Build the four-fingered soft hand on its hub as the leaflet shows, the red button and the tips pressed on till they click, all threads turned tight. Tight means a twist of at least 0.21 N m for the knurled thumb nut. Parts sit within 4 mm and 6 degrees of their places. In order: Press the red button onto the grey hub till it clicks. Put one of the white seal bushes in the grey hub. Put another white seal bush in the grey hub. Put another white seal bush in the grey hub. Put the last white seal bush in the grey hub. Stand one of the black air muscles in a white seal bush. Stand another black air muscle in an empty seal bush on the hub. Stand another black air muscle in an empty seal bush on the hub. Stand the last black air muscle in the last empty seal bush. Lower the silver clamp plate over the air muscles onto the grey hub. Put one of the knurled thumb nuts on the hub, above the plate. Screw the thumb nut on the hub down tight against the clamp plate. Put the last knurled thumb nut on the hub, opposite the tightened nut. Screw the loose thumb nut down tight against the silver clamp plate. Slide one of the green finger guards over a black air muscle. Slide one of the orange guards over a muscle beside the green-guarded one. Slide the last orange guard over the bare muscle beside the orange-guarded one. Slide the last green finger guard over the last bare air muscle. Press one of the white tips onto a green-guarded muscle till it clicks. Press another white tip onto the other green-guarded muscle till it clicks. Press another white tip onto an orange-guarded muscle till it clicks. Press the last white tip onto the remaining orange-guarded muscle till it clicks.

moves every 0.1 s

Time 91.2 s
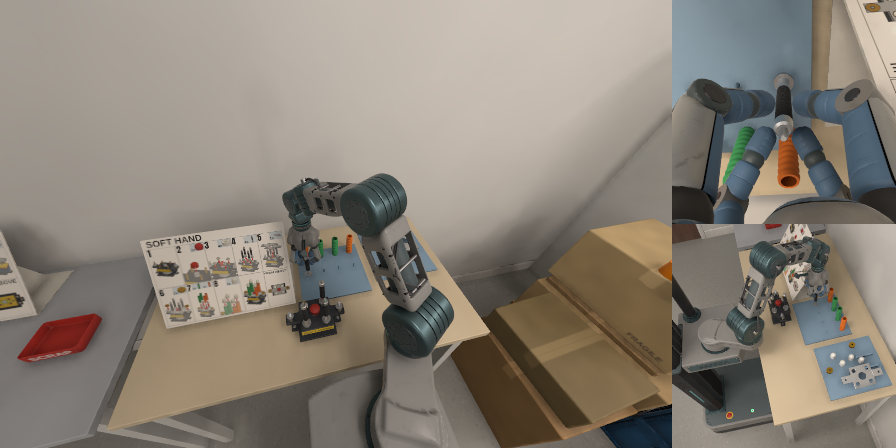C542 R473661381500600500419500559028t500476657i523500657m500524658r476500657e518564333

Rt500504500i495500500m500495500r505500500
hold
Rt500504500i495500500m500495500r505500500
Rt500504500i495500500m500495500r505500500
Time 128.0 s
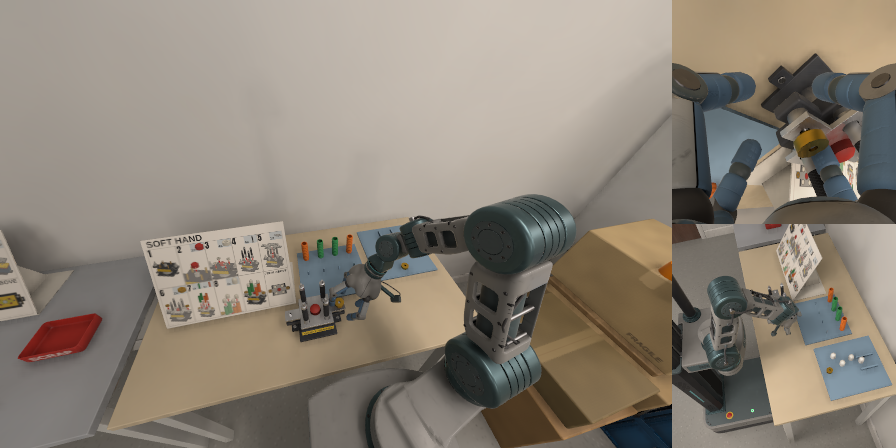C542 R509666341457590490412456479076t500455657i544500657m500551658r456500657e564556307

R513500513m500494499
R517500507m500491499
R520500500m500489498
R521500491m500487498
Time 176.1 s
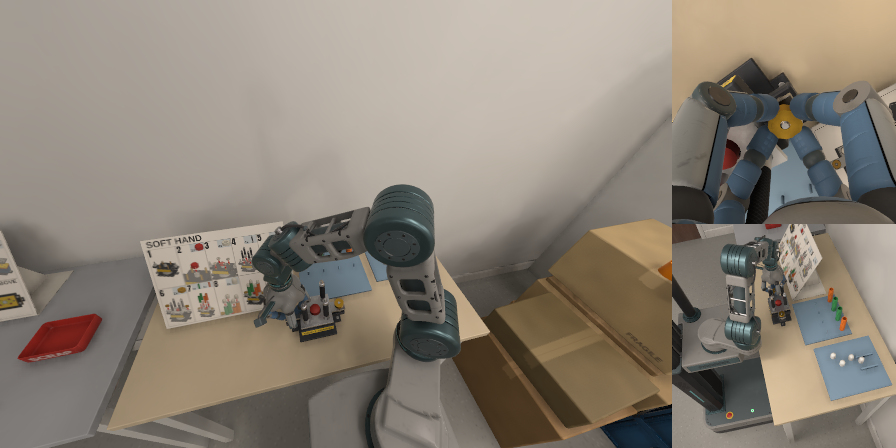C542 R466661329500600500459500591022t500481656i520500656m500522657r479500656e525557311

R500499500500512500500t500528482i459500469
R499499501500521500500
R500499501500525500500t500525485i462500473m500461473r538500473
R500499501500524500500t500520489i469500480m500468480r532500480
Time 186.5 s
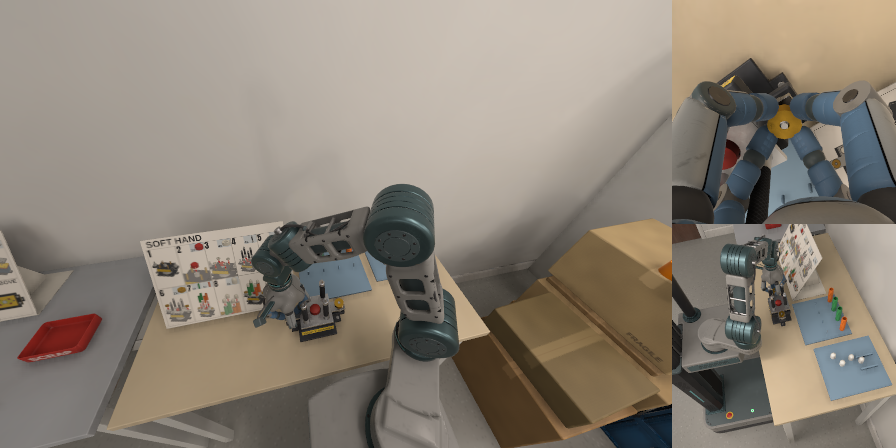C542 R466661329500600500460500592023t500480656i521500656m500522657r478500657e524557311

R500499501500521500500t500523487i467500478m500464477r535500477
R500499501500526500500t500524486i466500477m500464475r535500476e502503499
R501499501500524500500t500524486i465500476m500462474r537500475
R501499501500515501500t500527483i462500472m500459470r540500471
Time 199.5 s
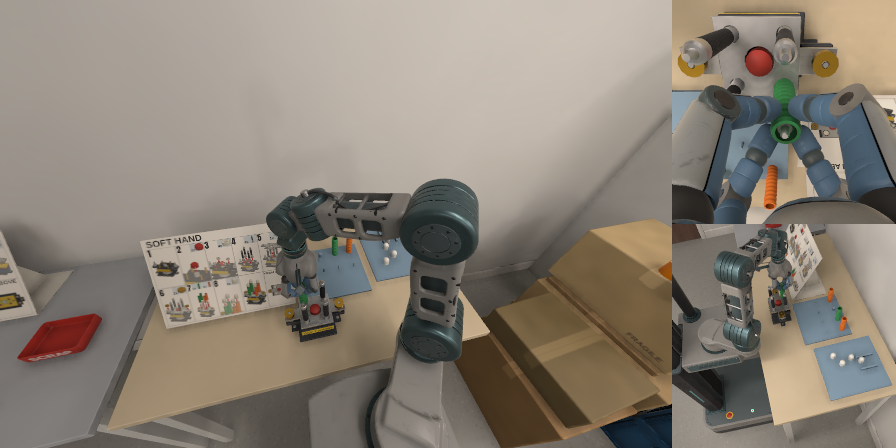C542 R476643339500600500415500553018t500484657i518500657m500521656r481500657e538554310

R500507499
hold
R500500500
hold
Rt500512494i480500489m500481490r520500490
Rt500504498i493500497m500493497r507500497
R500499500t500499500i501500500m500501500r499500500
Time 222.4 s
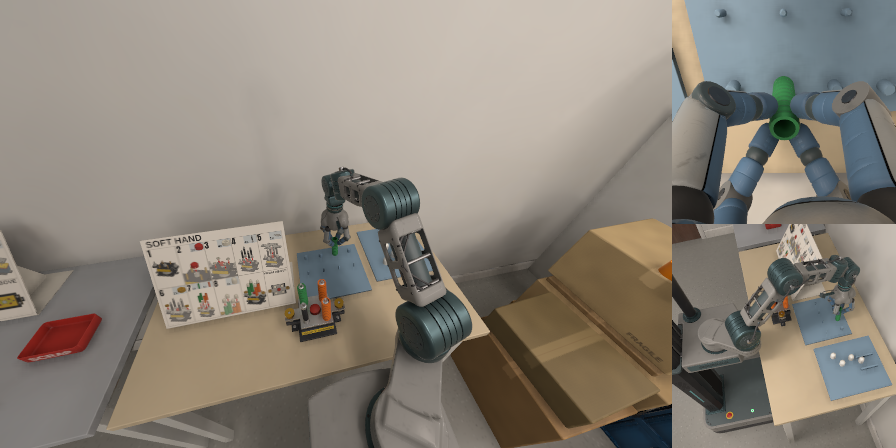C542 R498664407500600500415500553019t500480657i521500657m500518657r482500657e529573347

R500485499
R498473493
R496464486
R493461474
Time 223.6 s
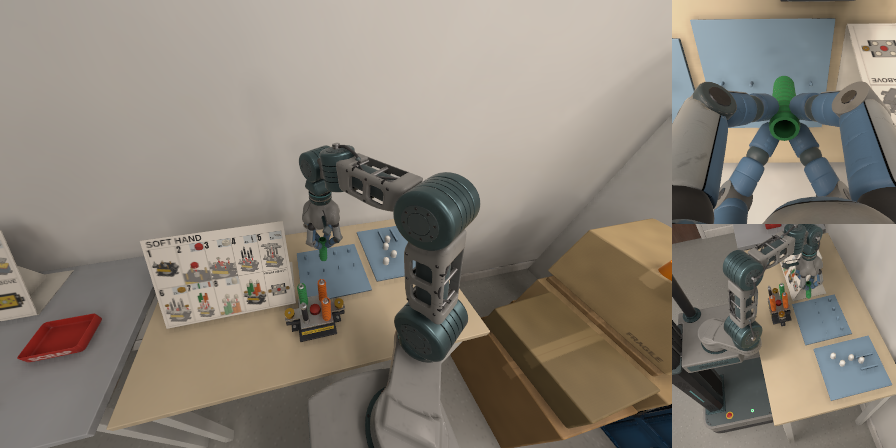C542 R490627370500600501416499554018t500481657i520500657m500518657r483500657e539554315

R488471452
R487472452
R487473451
R487476449
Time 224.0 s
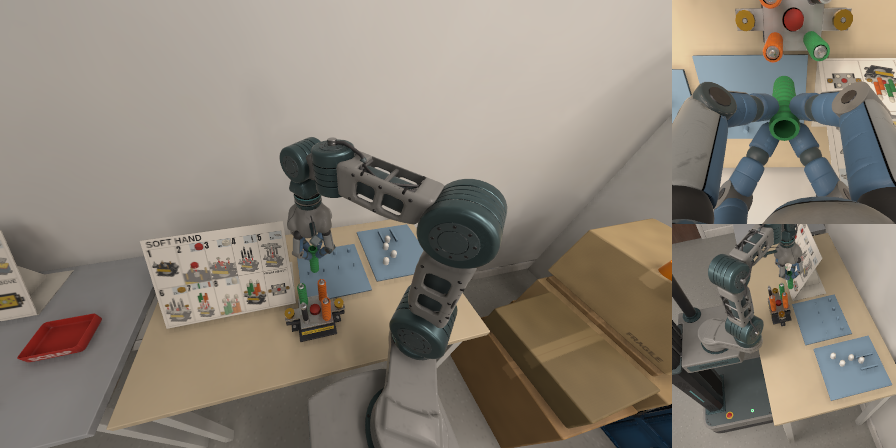C542 R484613347500600501416499554018t500481657i520500657m500518657r483500657e544552306

R487481449
R488493453
R490505459
R493511474
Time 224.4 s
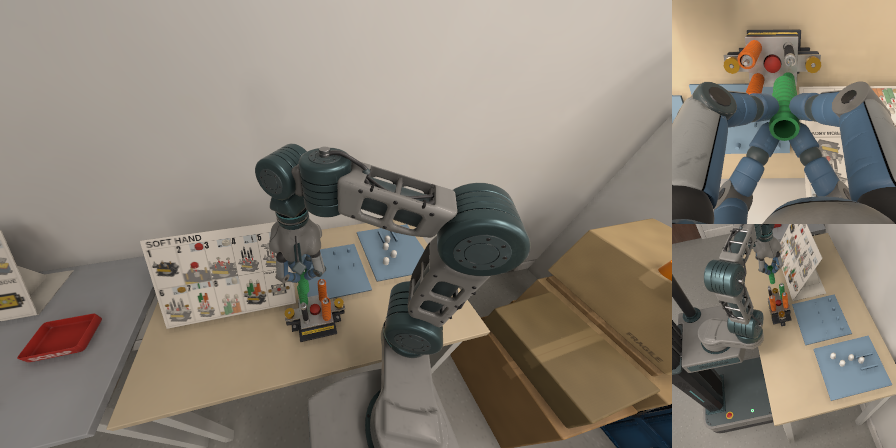C542 R480610329500600501416499554018t500481657i520500657m500518657r483500657e548552304

R497511489
R499507498
hold
hold
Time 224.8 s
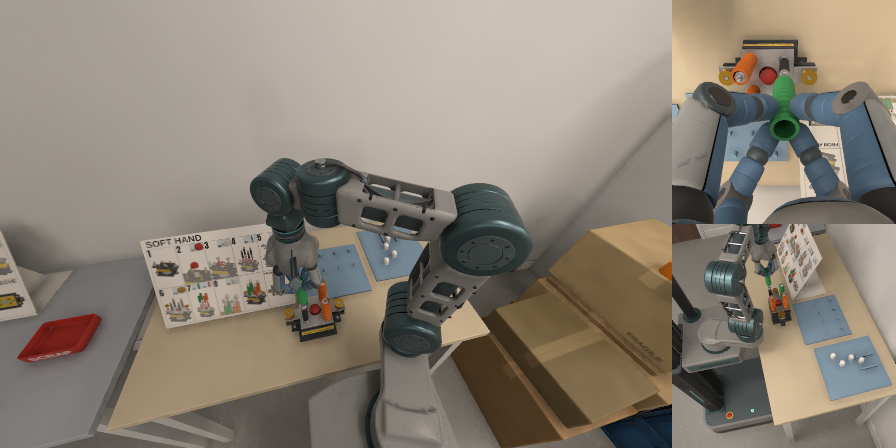C542 R479614325500600501415500553018t500481657i520500657m500518657r483500657e548552304

R500500500
R500501500
R500505500
R500510499
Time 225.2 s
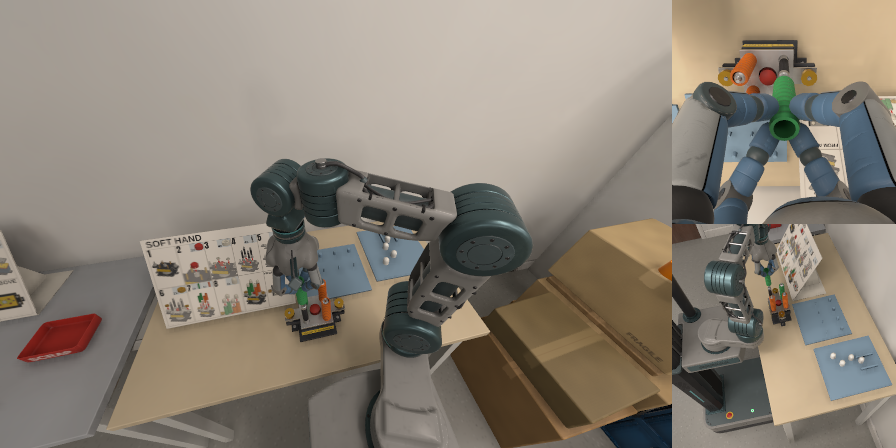C542 R479615325500600501415500553018t500481657i520500657m500518657r483500657e548552304

R500514499
R500516500
R500519500
R500522500
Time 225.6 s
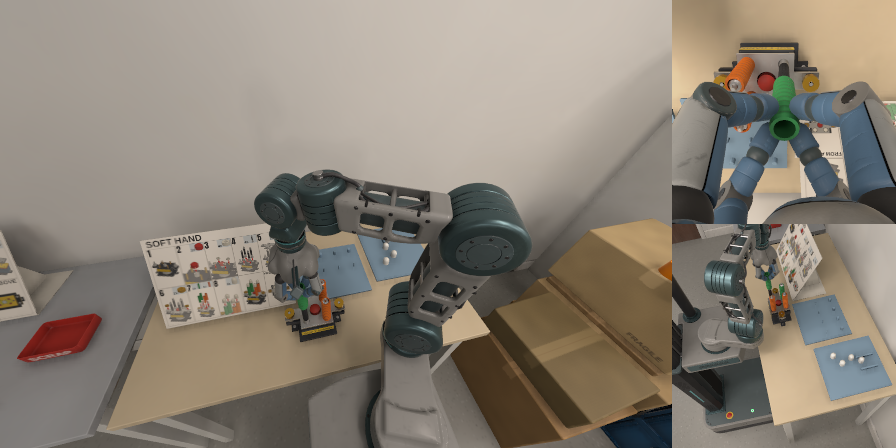C542 R479622324500600500415500553018t500481657i520500657m500518657r483500657e548552304

R500531500
R500538500
R501536500
R501529500
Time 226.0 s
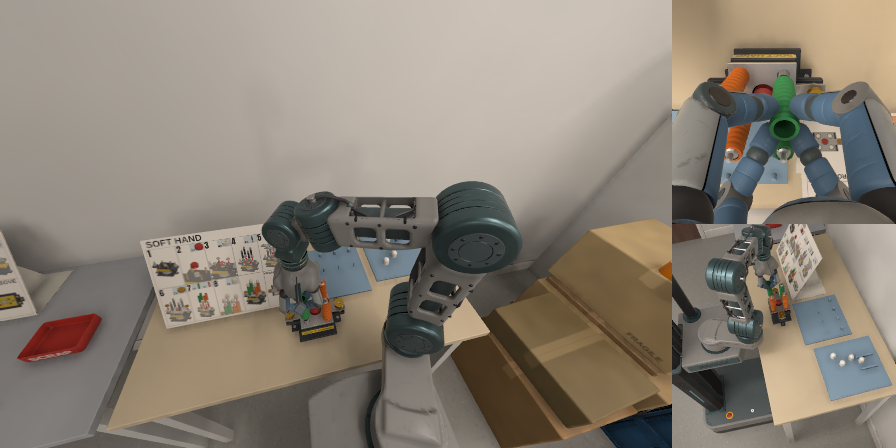C542 R479636324501600500415500553018t500481657i520500657m500518657r483500657e545552305

R501522500
R500516500
R499509500
R500503500
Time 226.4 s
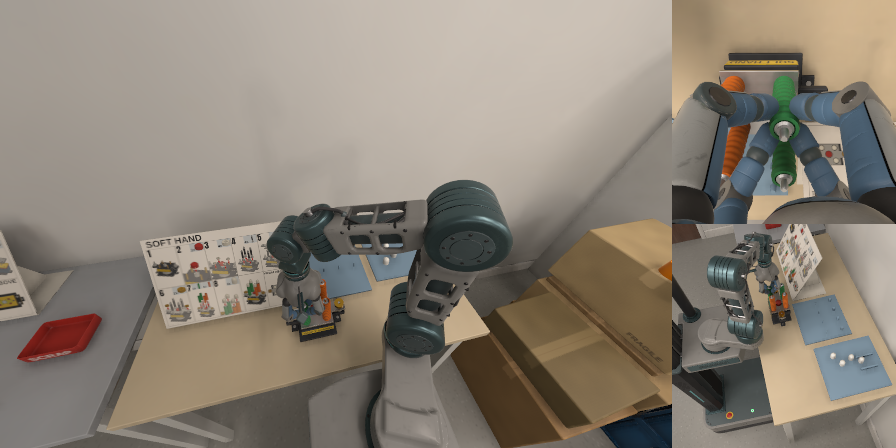C542 R479643324500600500415500553018t500481657i520500657m500518657r483500657e543552305

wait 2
R500500500t500511495i481500490m500481490r520500489
R500499500t500504498i493500497m500493497r507500497
Rt500499500i501500500m500501500r499500500
R500497500t500497500i503500500m500503500r497500500
R500492500t500495500i505500500m500505500r495500500
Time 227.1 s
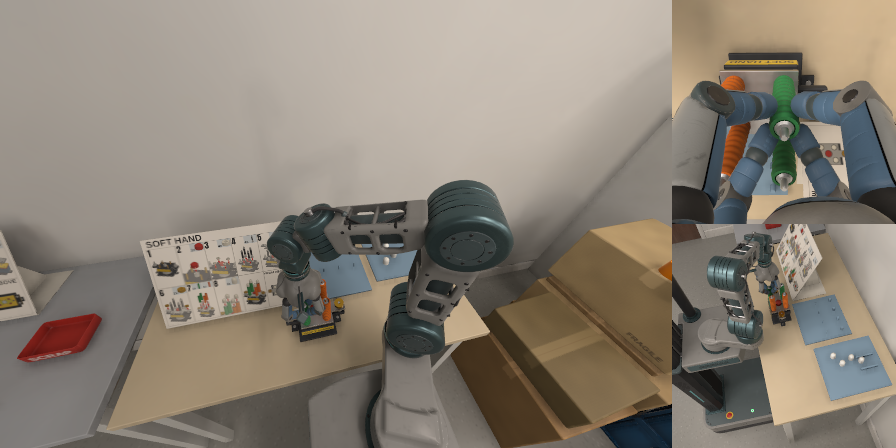C542 R479643324500600501415500553022t500478657i522500657m500520657r481500658e543552305

R500486500t500485500i514500500m500516499r483500499
R500476500t500488500m500514500
R502466502500499500500i508500500r489500500
R512466512500498500500t500498500
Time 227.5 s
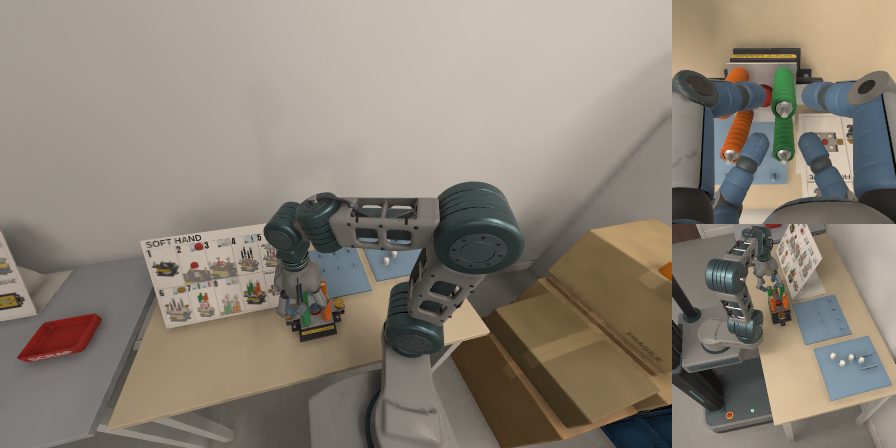C542 R479635325500600501415500553047t500466657i533500657m500532657r467500657e547552304

R524474523500497500500
R533490531500495500500
R537505535500495499500
R537515536500495499500
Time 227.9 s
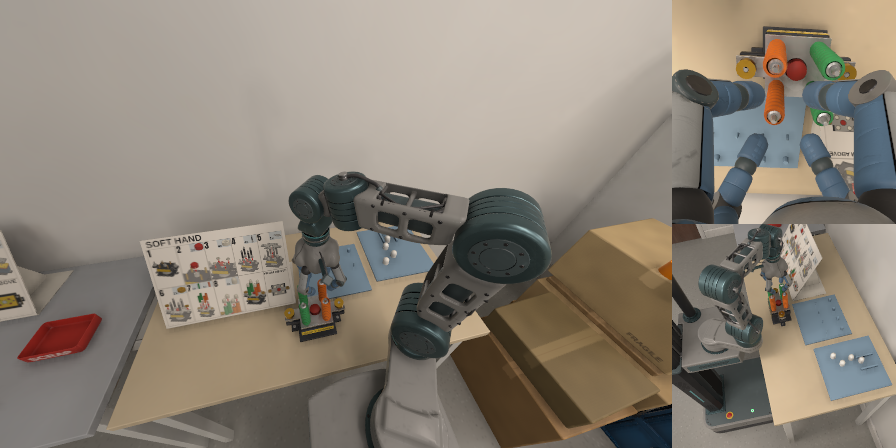C542 R489627335499600500412499548050t500465657i534500657m500535657r465500657e553552301

R536519535500495499500
R536521534501495500500
R535523534501495500500
R535524534501495500500
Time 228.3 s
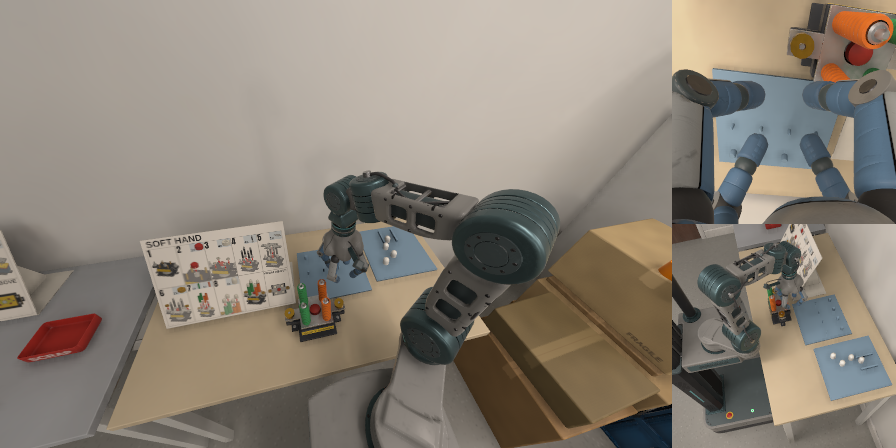C542 R506637352499600499409500541051t500465657i534500657m500535657r465500657e554552302

R535523534501495499500
R536523534501495499500
R535523534501495500500
R535524534501495500500
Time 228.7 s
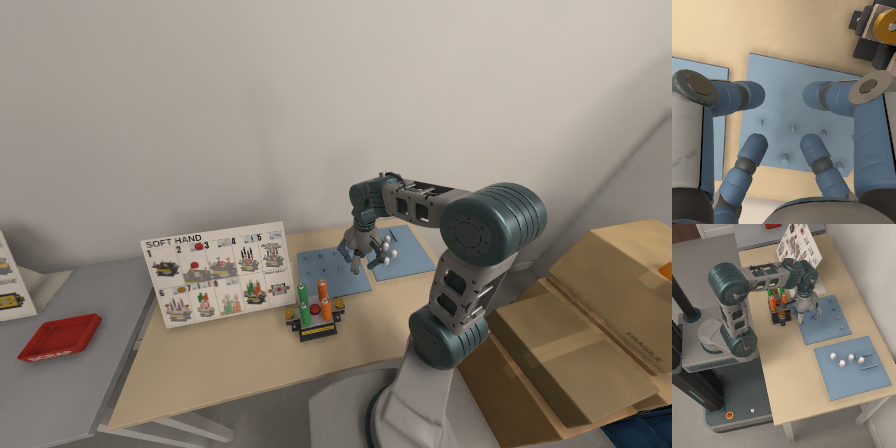C542 R521646366500600499406500533051t500465657i534500657m500535657r465500657e553553308

R535523534501495500500
R535524534501495499500
R535524534501496499500
R534525534501496500500
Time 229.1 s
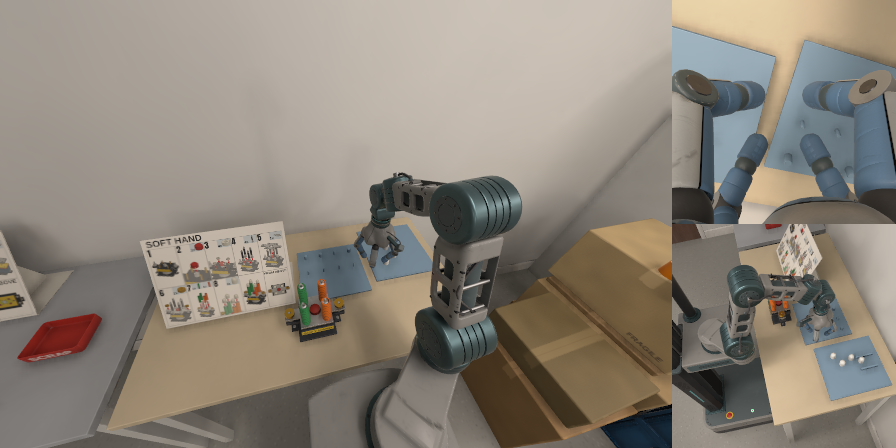C542 R536656380500600499404500527051t500465657i534500657m500535657r465500657e554556321

R534525533502495500500
R531525530502495499500
R526523526501496499500
R517519518
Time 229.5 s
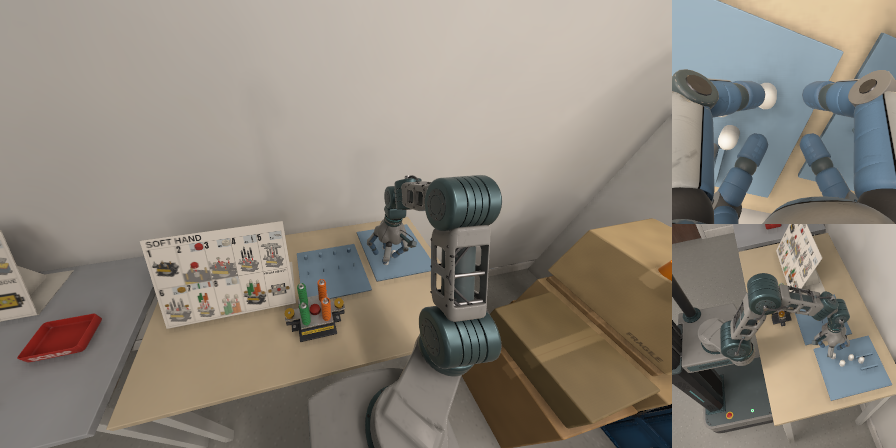C542 R549667393500600499402500520051t500465657i534500657m500535657r465500657e557563333

R509514510501499500500
R503507504
R501502501
hold
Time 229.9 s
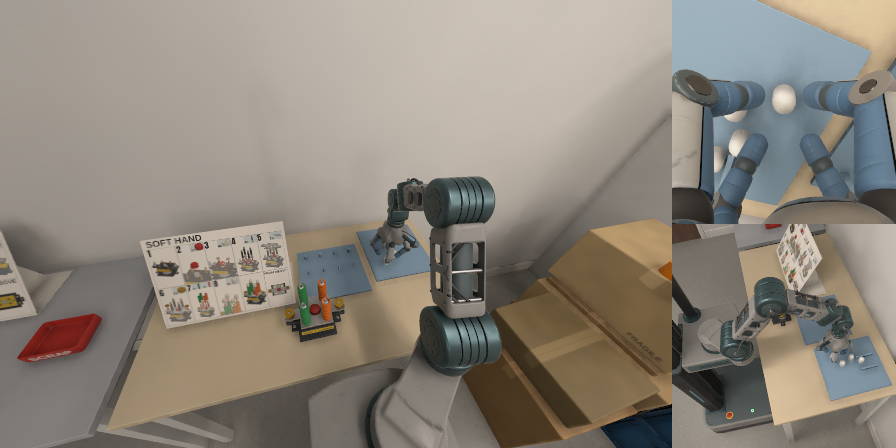C542 R551670396500600500402500519051t500465657i534500657m500535657r465500657e558565336

hold
R499504500t500504500i496500500m500495500r505500500
R499510500
R500518500i496500500r505500500
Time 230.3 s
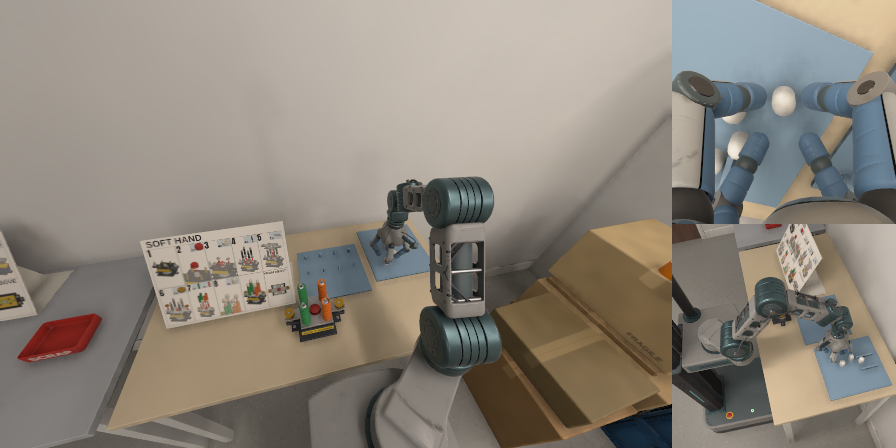C542 R551672396500600500402500519045t500468657i532500657m500532657r468500657e557565337

R500523500t500504500i496500500m500495500r505500500e501510509
R500520500i496500500m500495500r505500500e502510507
R500513499t500504500i496500500r505500500
R500506500t500504500i496500500m500495500r505500500
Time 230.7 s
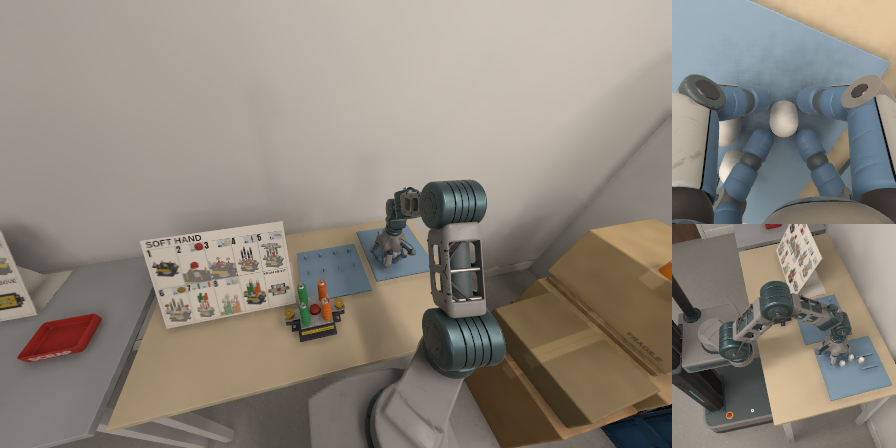C542 R551680396500600500402500519036t500472657i528500657m500527657r474500657e558569340

Ri496500500m500495500r505500500
R500500500t500504500i496500500m500495500r505500500
Rt500504500i496500500m500495500r505500500
Ri496500500m500495500r505500500
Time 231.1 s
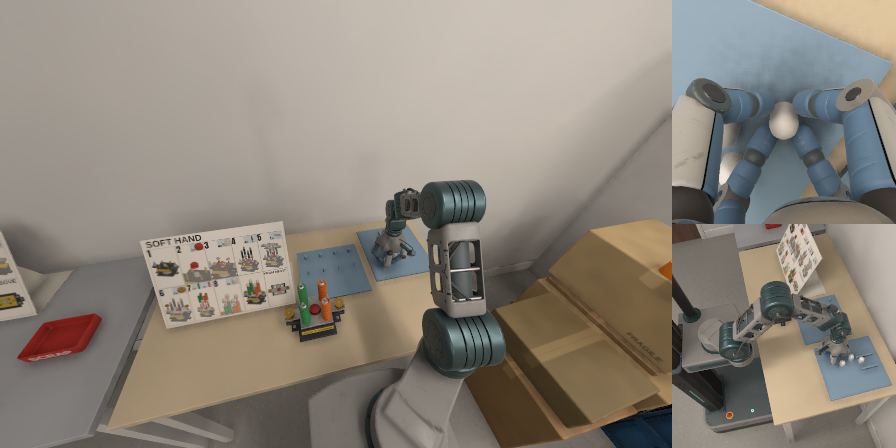C542 R551681396500600500402500519026t500477657i523500657m500521657r479500657e558569341

Rt500504500i496500500m500495500r505500500
Rt500504500i496500500m500498500r501500500
Rt500499500i499500499m500498499r502500499
R500499500t500505498i490500496m500490495r511500495
R499494499t500510495i483500491m500482490r519500490
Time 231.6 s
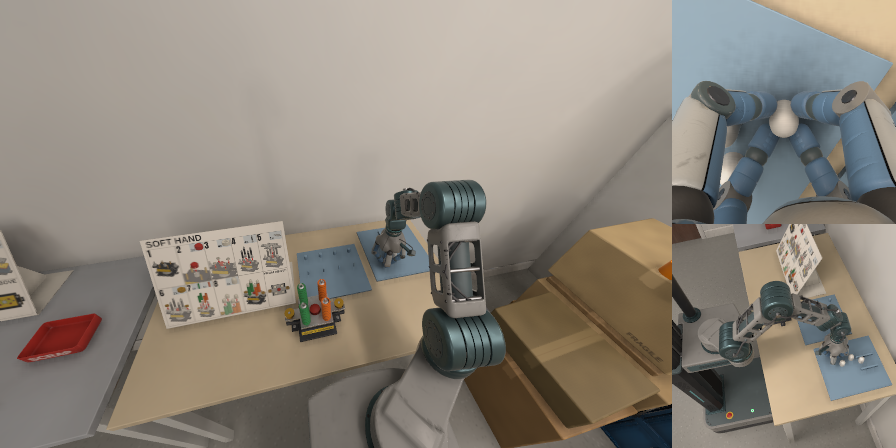C542 R551681396500600500402500519021t500478657i521500657m500519658r481500658e558569340

R498486498t500510495i484500492m500484491r517500491
R490476491500502500500m500485492
R482468483500503500500m500485492
R474465475500504500500i483500492m500483492r517500491
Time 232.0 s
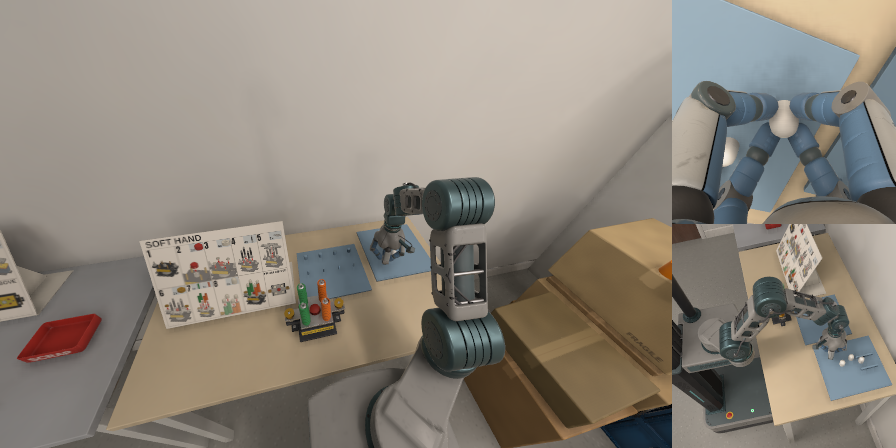C542 R547671392500600501402500521019t500480656i520500657m500518657r483500657e557564333

R469466470499504500500t500511495i481500490m500481490r519500489
R466469467499504500500t500512494i479500489m500479489r521500488
R464471466499505500500i479500488m500479488r522500487
R464472465499505500500
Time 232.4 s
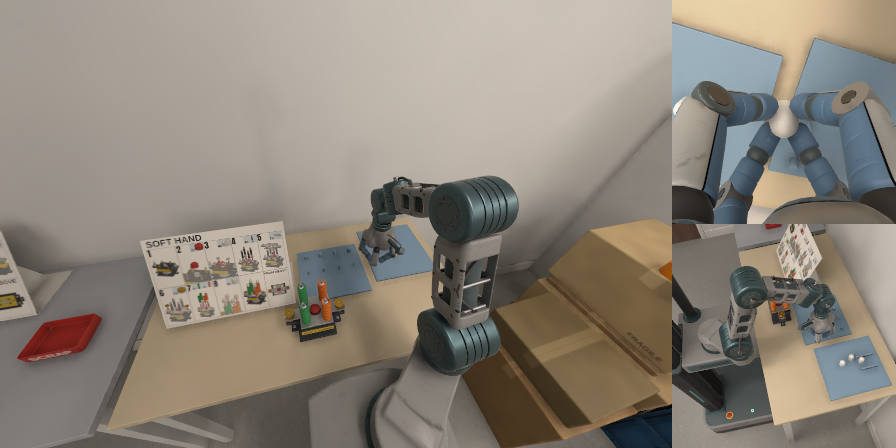C542 R533658378500600501404500528018t500480656i520500657m500517657r483500657e554556319

R464473465499505500500
R463473465499505500500
R463473465499505501500
R463474465499505501500
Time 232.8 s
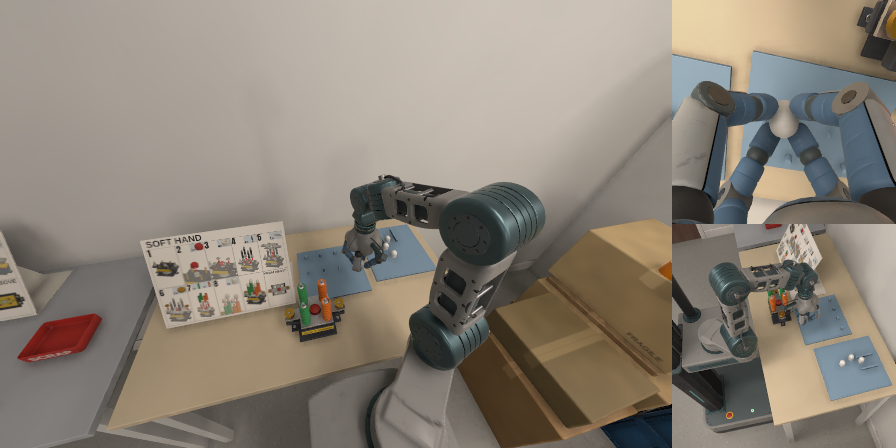C542 R520647365500600501406500534018t500480656i520500657m500517657r483500657e554552306

R463474465499505500500
R463474465499505500500
R462474464499505500500
R462474464499505500500
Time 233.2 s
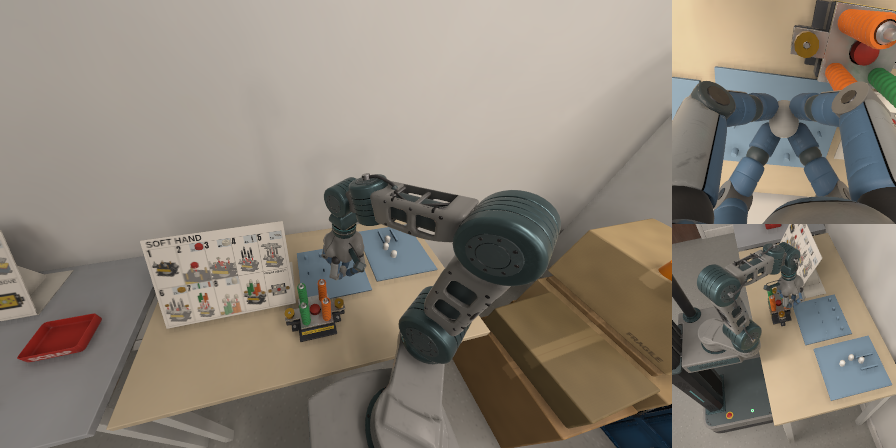C542 R503635348500600501409500542018t500480656i520500657m500517657r483500657e555552300

R462475465498506500500
R461479464498506501500
R461485463499505501500
R464497465499504500500
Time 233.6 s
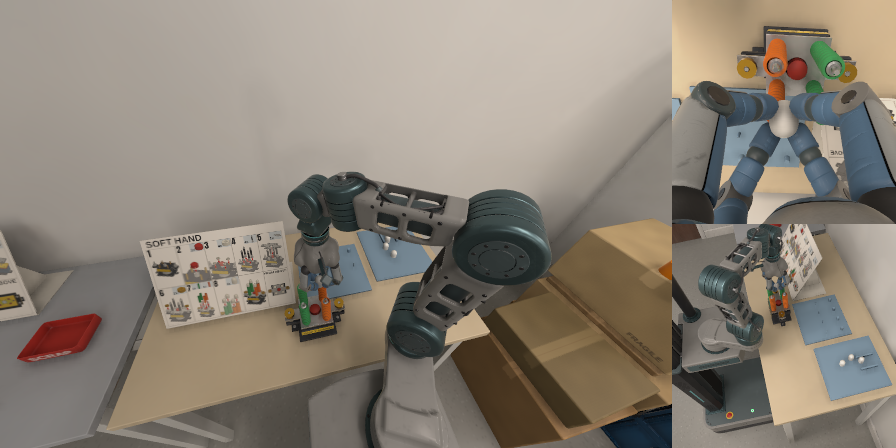C542 R487626333500600501413500550018t500480656i520500657m500517657r483500657e552553301

R470509471499504500500
R481516483
R492515493
R499509499
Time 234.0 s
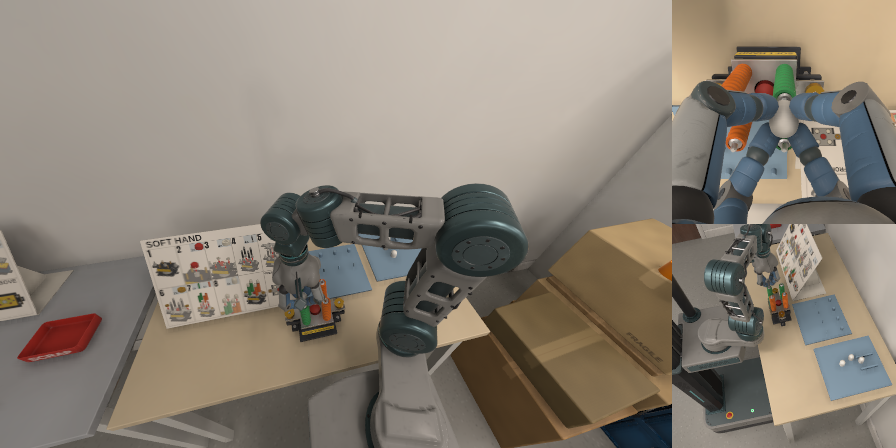C542 R479630325501600500415500553018t500480656i520500657m500517657r483500657e547552304

R500503500
hold
hold
R500502501500501500500
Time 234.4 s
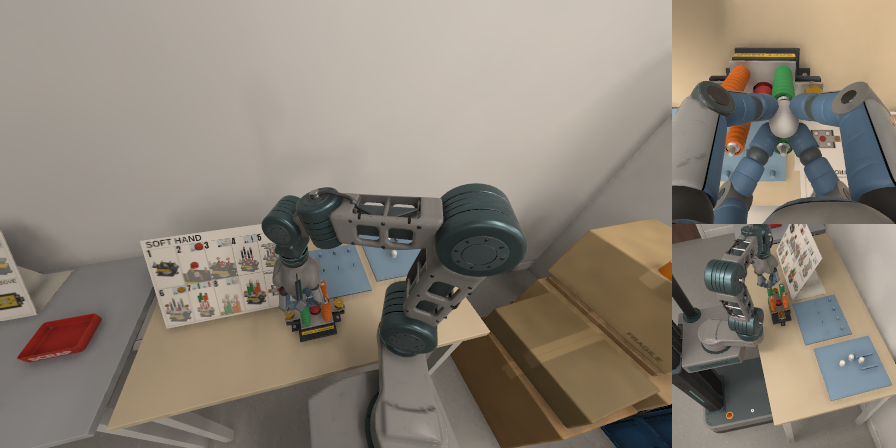C542 R479632324500600500415500553018t500480656i520500657m500517657r483500657e547552304

R500505502
R500507502
R500507501
R500508500
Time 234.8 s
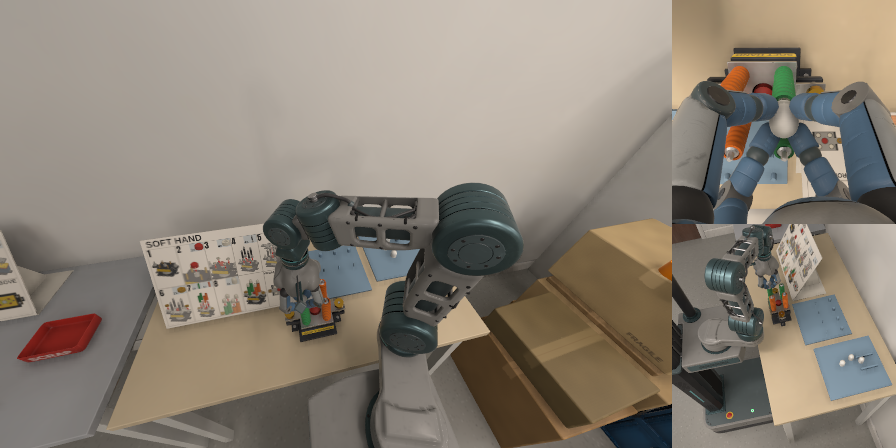C542 R479635325500600500415500553018t500480656i520500657m500517657r483500657e546552304

R500509500
R500510500
R500511500
hold
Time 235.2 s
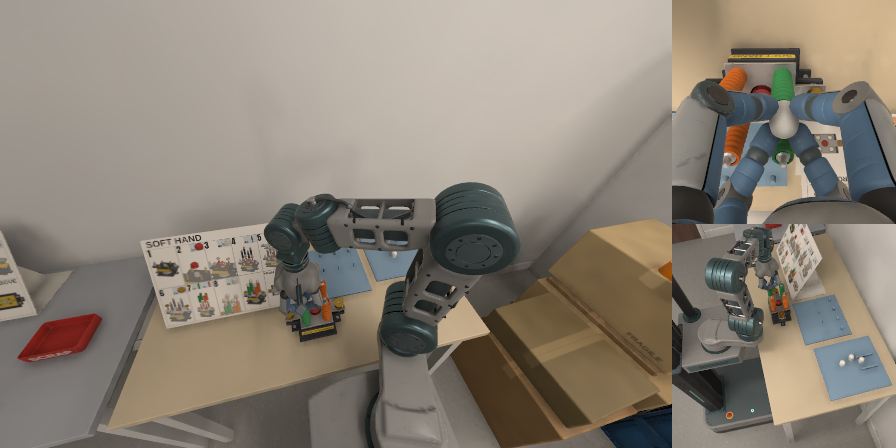C542 R478637325500600500415500553018t500480656i520500656m500517657r483500657e545552305

hold
R501502500
R501499500
R500498500
hold
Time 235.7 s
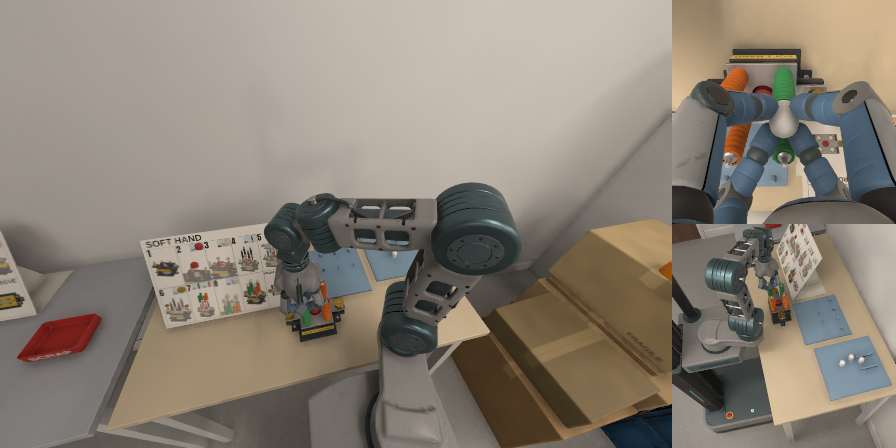C542 R479636325500600500415500553018t500480656i520500656m500517657r483500657e545552304

hold
R500498500t500506497i489500495m500489495r511500495
Rt500501500i500500499m500501500r500500499
R500497500t500498500i502500500m500502500r498500500
R500496500t500496500i504500500m500504500r496500500
R500492500t500489500i510500500m500513500r487500500
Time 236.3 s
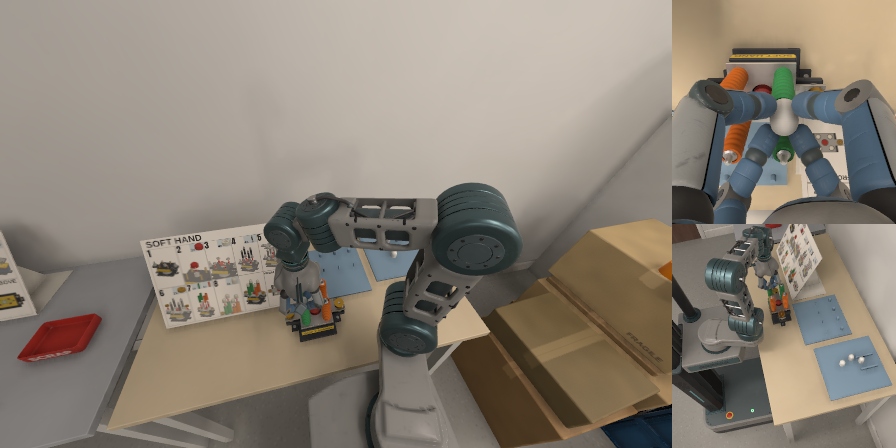C542 R478635325500600500415500553023t500478656i523500657m500520657r480500657e546552304

R500485500t500486500i512500500m500515500r485500500
R501473501t500491501m500512500
R504463504i505500501
R514462513500499500500
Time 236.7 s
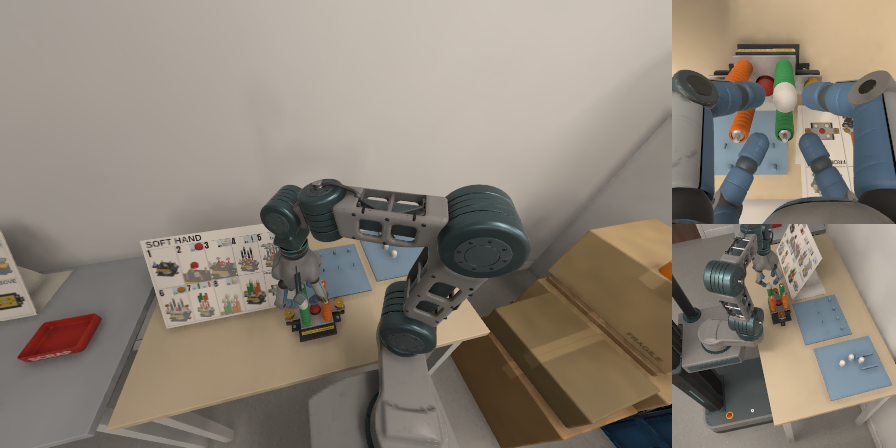C542 R479625326500600500415500553049t500466657i534500657m500534657r466500657e548552303

R525469524500498500500
R534486532500498499500
R538503536500498499500e514498495
R538515537500498499500
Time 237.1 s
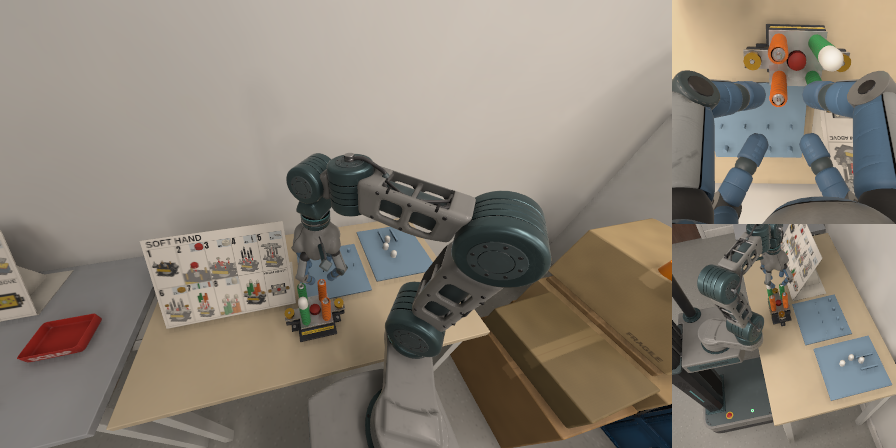C542 R492618338500600500414500551049t500466657i534500658m500534657r466500657e554552300

R539521536501498500500
R536524535501498500500
R536525534
R536527534501498499500
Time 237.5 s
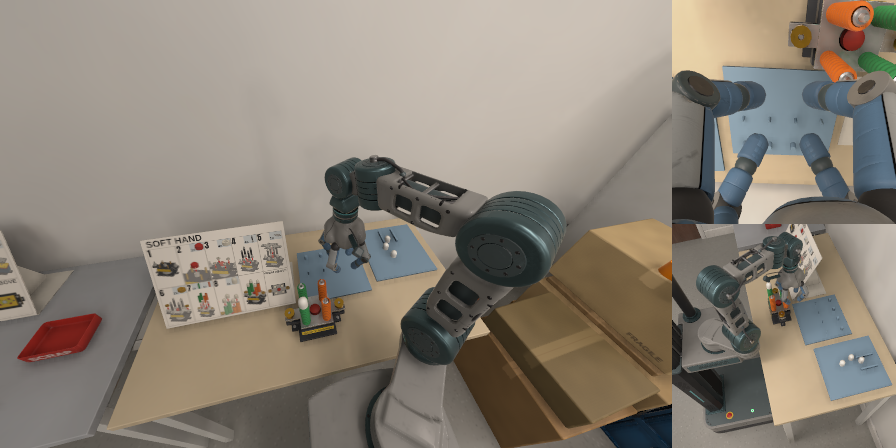C542 R507627353499600499413500548049t500466657i534500658m500534657r466500657e556552300

R536527534
R536526534501498500500
R536526534501498500500
R536526534
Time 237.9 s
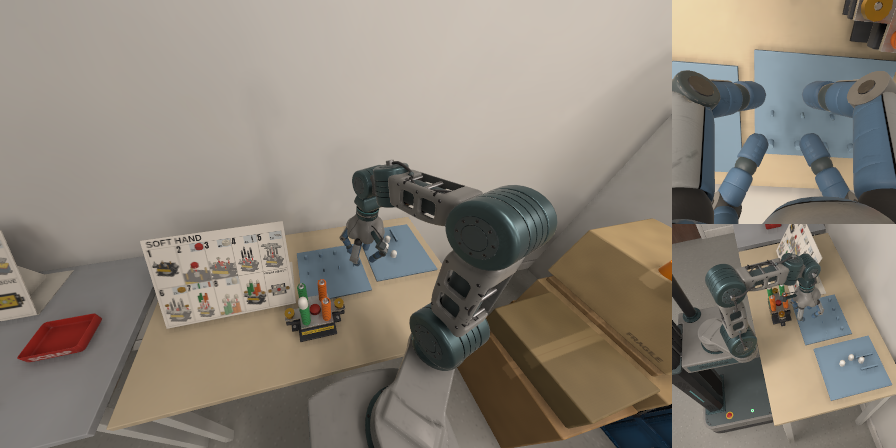C542 R521637366499600499411500546049t500466657i534500658m500534657r466500657e555552307

R535526534501498499500
R536527534
R536527534501498500500
R536527534501498500500
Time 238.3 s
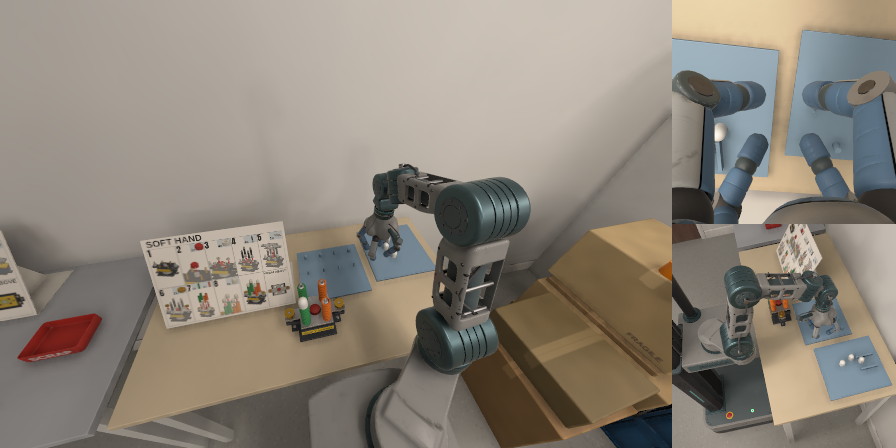C542 R537649382500600499410500543049t500466657i534500658m500534657r466500657e555555319

R535527534
R535527534501498499500
R534528533
R532528531501498500500
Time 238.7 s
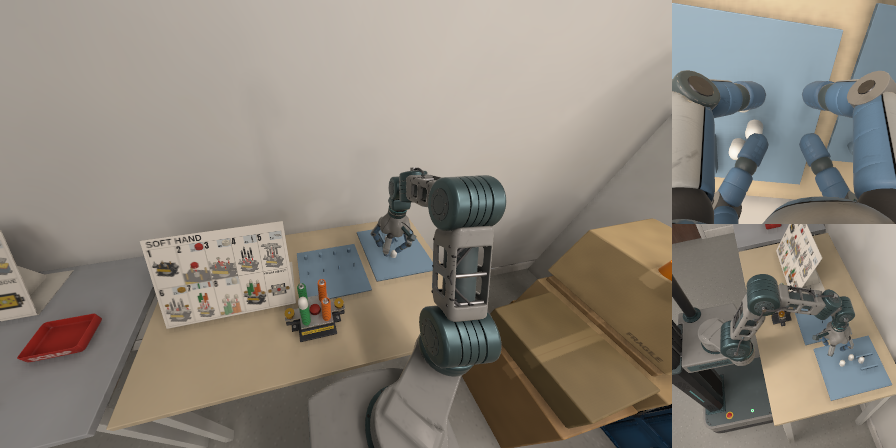C542 R550659395500600499409500541049t500466657i534500658m500534657r466500657e558562333

R527526527
R518521518
R509515510
R503507504
